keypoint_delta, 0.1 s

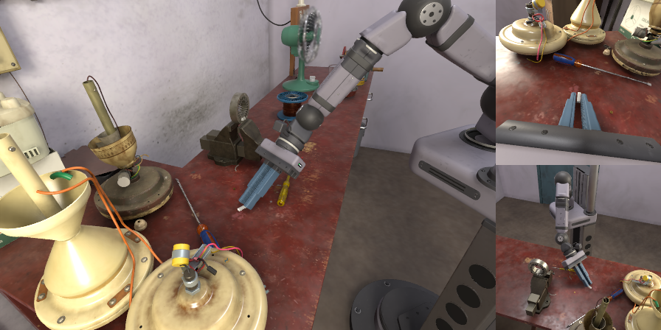R -27 451 523, -63 64 -44, -58 -1 81, 13. Camera 468, -3 54 84, 100 6 0

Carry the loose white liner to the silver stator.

R500500500500500500500500500
